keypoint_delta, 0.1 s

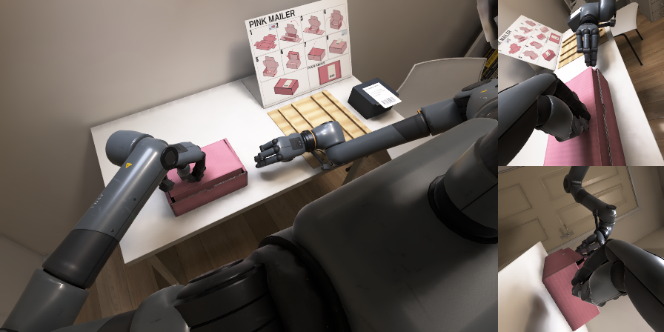R 31 660 489, -81 59 2, -51 -68 -52, 0, tips 17 40 123, 24 51 125, 6 49 124, -13 41 61. L -145 606 404, 0 100 0, -67 0 -74, 0, tips 15 -40 123, 24 -51 124, 6 -49 124, -13 -41 61. Base. Camera 1501, 0 81 59, 100 0 0

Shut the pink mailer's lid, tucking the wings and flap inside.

R500500500t501503499i500498499m500500500r500500500 L500506500t500497500i500501500m500500499r500500500 B500500500
